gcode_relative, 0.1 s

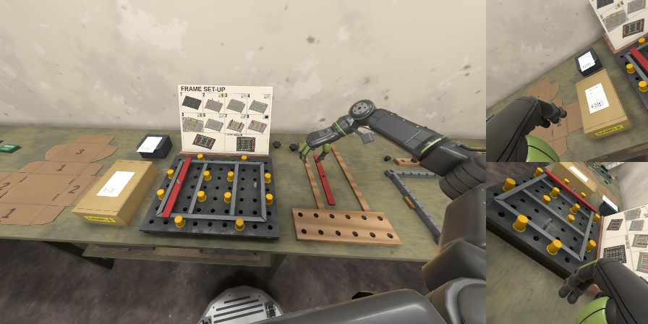R 504 -359 947, -2 3 -100, 26 97 2, 36, tips 15 22 124, 24 72 126, 7 72 125, -10 40 66, -21 39 60. L 303 430 1179, 0 0 -100, -100 0 0, 96, tips 15 12 123, 21 -106 124, 4 -106 125, -13 -107 122, -28 -104 102. Base. Head -10 45. Camera 101 -14 1391, 70 -12 -71, -18 -98 0

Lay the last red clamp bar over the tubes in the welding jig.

T1 G91 G1 X-0.9 Y-20.4 Z-5.1 A0.0 B0.0 C0.0 S35.9
